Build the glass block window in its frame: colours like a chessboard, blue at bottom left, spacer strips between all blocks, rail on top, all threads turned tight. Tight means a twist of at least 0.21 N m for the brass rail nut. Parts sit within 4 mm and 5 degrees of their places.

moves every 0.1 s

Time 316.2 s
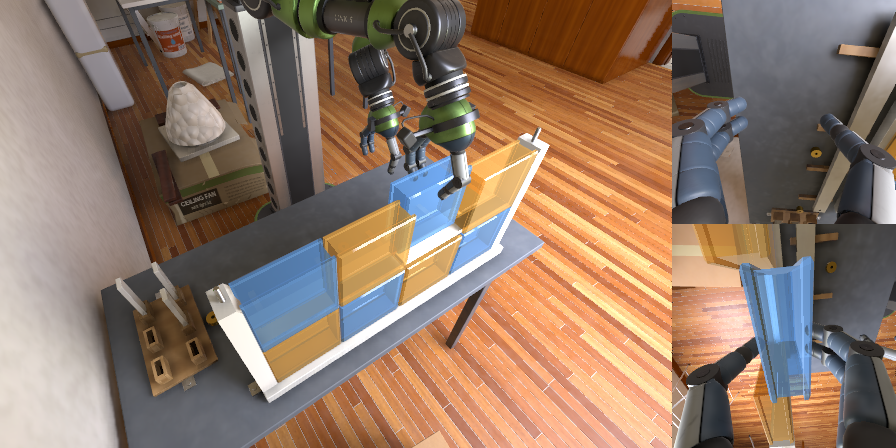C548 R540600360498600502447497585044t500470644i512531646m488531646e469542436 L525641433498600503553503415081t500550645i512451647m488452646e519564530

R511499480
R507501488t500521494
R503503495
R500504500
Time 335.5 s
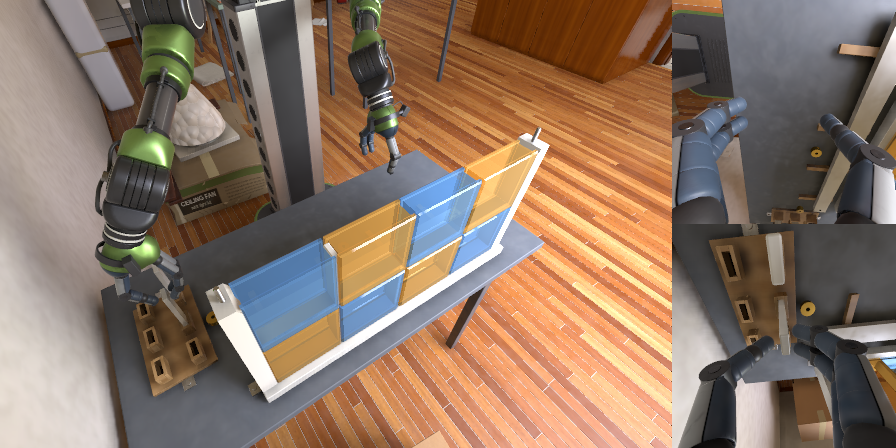C548 R413643334511599491584496553019t500481645i512517647m488517647e424548426 L525641433499600503553503415081t500550645i512451647m488452646e519564530

Rt500504500i500495500m500495500
R500500501499500500500t500504500i500495500m500495500
Rt500504500i500495500m500495500
Rt500504500i500495500m500495500
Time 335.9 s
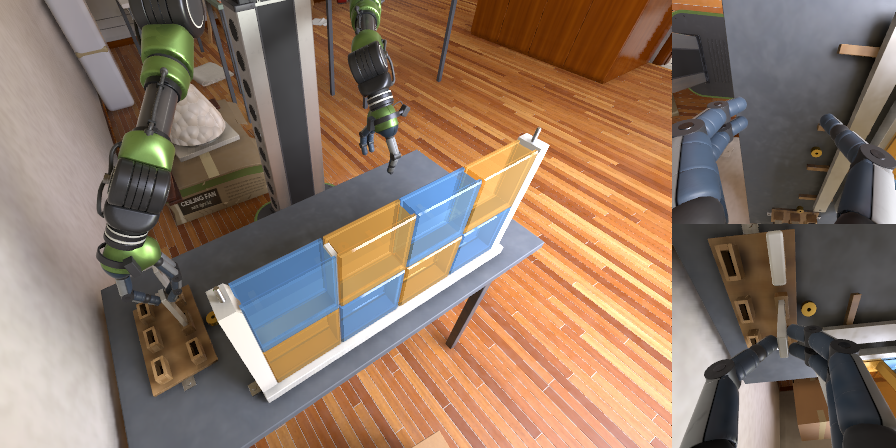C548 R413644333511599490584496553009t500485645i512511647m488511647e424547425 L525641433499600503553503415081t500550645i512451647m488452646e519564530

Rt500504500i500495500m500495500
Rt500501500i500499500m500499500
Rt500511495i500492496m500492496
Rt500521489i500484492m500484492
R500494502t500528483i500478488m500478488
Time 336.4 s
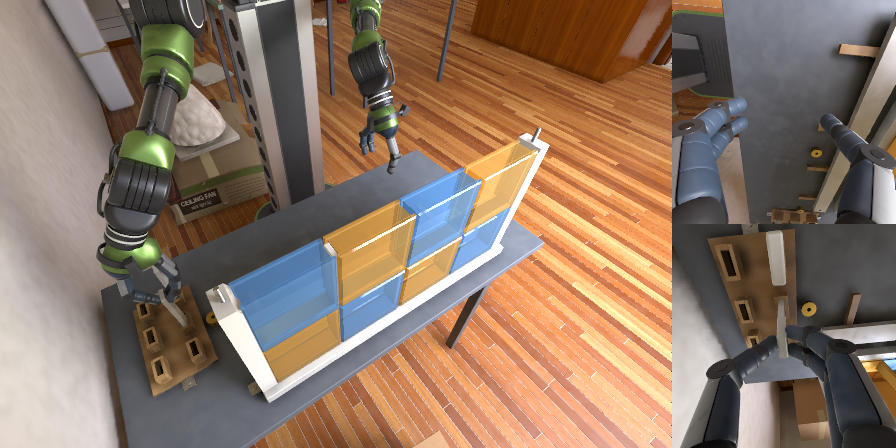C548 R413644333511599490584496553005t500488645i512509646m488509646e424547425 L525641433499600503553503415081t500550645i512451647m488452646e519564530

R500485502t500526485m500479489
R502473502
R505461502
R514452503
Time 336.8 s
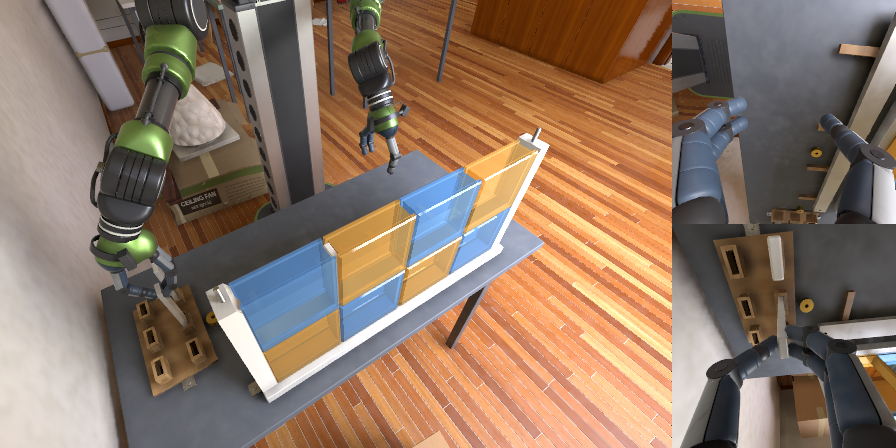C548 R413637333511599490585497553004t500488644i512509646m488509646e424550430 L525641433499600503553503415081t500550645i512451647m488452646e519564530

R527447504
R540448506
R549450507501500500500
R553453508
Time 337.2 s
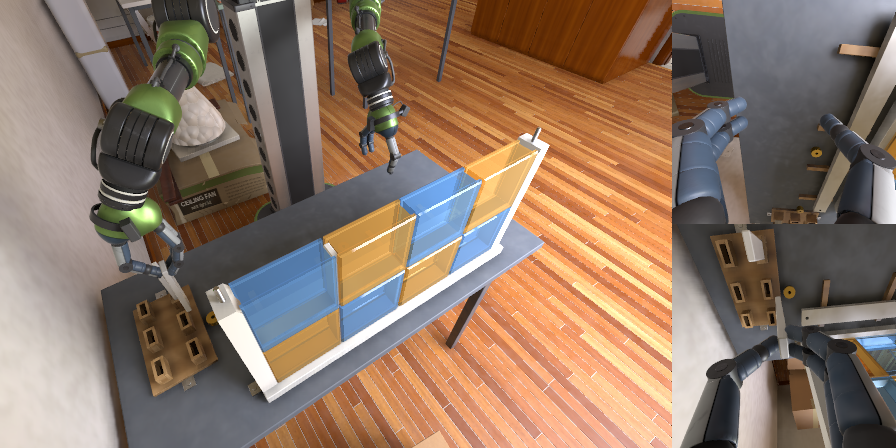C548 R424621335510599489585497553004t500489644i512509646m488509646e428554436 L525641433499600503553503415081t500550645i512451647m488452646e519564530

R555454508
R556455509
R557456509
R557456509501500500500
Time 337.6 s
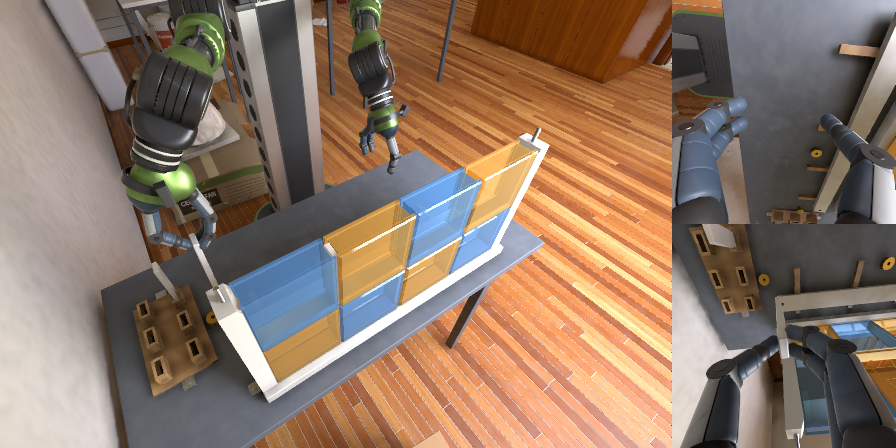C548 R441606338510599490585497553004t500489644i512509646m488509646e434554438 L525641433499600503553503415081t500550645i512451647m488452646e519564530

R557456509
R558456509
R558457509
R557457510501500501500
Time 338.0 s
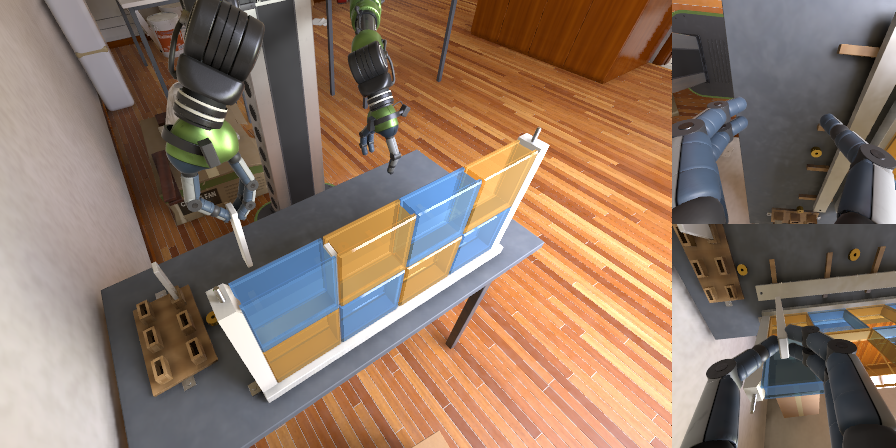C548 R460593341510599490585497553004t500489644i512509646m488509646e441552436 L525641433499600503553503415081t500550645i512451647m488452646e519564530

R557457509
R557456510
R557456509501500500500
R558457509
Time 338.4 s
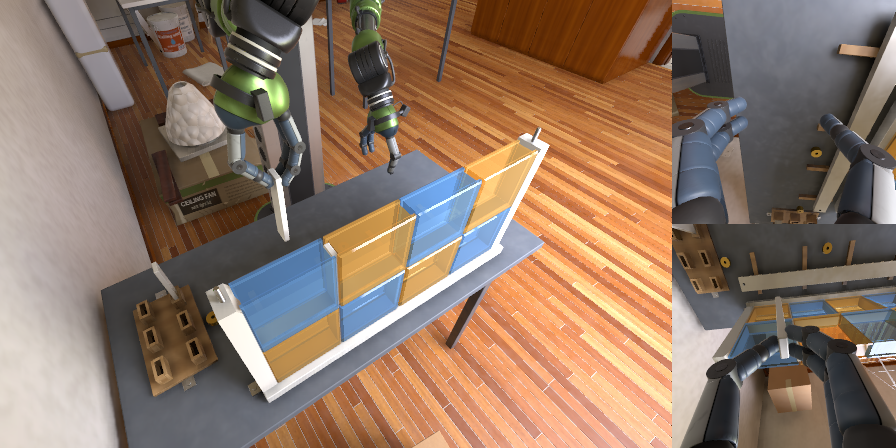C548 R479579344509599491585497553004t500489644i512509646m488509646e450548432 L525641433499600503553503415081t500550645i512451647m488452646e519564530

R558458509502500500500
R559459509t500525486i500478488m500478488
R560461507
R562466504
